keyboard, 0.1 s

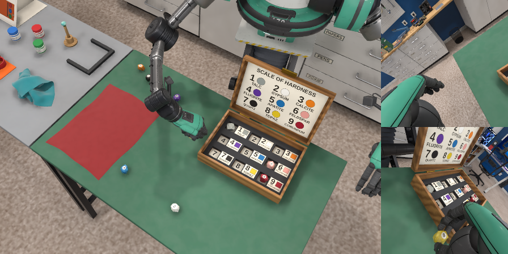R 6 1043 646, -1 100 0, 99 1 -10, 20, tips 15 28 124, 24 63 126, 6 64 125, -10 40 58, -21 40 53. L 486 889 427, -1 100 -1, 49 1 87, 96, tips 15 12 123, 21 -106 124, 4 -106 125, -13 -107 122, -28 -104 102. Base. Camera 1122, 0 84 54, 100 0 0

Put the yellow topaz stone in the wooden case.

R> d18 r3 s10 x15
